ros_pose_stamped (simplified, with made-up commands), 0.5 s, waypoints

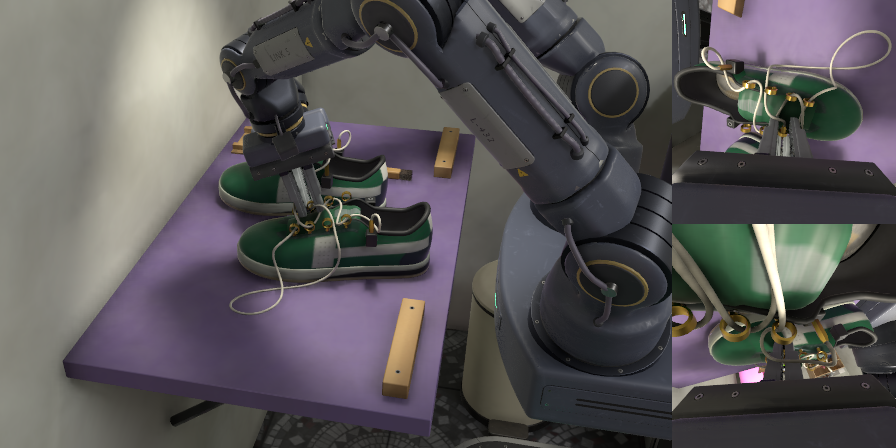R 454 -17 77, -40 57 -72, -91 -29 28, 2. L 446 21 92, -25 -12 -96, 91 30 -28, 14. Base. Camera 210 913 645, 18 -82 -54, -98 -22 0
right_pose: {position: {x: 0.4541, y: -0.0166, z: 0.0772}, orientation: {x: -0.719, y: 0.585, z: 0.360, w: 0.101}}
right_gripper: {position: 0.0023}
left_pose: {position: {x: 0.4462, y: 0.0213, z: 0.0925}, orientation: {x: -0.581, y: -0.802, z: 0.124, w: 0.067}}
left_gripper: {position: 0.0141}
base: {forward: 0.0000, left: 0.0000, turn_left: 0.000}

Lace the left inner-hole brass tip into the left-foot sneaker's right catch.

right_pose: {position: {x: 0.4559, y: -0.0213, z: 0.0769}, orientation: {x: -0.729, y: 0.587, z: 0.341, w: 0.085}}
right_gripper: {position: 0.0003}
left_pose: {position: {x: 0.4479, y: 0.0219, z: 0.0981}, orientation: {x: -0.579, y: -0.803, z: 0.126, w: 0.064}}
left_gripper: {position: 0.0127}
